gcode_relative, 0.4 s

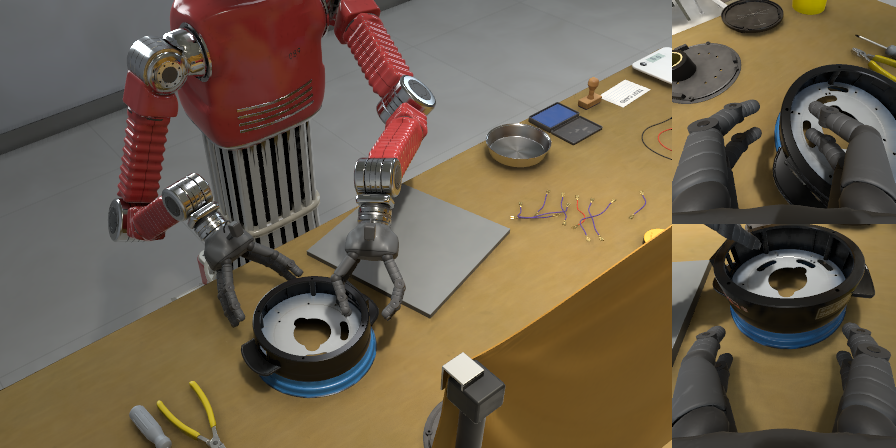R 542 -316 794, 79 15 -59, 19 -98 0, 126, tips 18 -74 147, 18 74 147, -18 74 147, -18 -74 147. L 730 -223 843, 54 -56 -62, -72 -69 0, 54, tips 18 35 146, 18 -35 147, -18 -35 147, -18 35 147. Camera 1436 -766 1781, -63 44 -64, 60 80 -5

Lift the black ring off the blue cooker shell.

T2 G91 G1 X4.1 Y-4.1 Z-20.2 A0.0 B-0.3 C0.8 S38.8
T2 M100 (thumb) 0.0 -6.4 0.1
T2 M100 (index) 0.0 5.9 0.1
T2 M100 (middle) 0.0 5.9 0.1
T2 M100 (ring) 0.0 -6.9 0.1
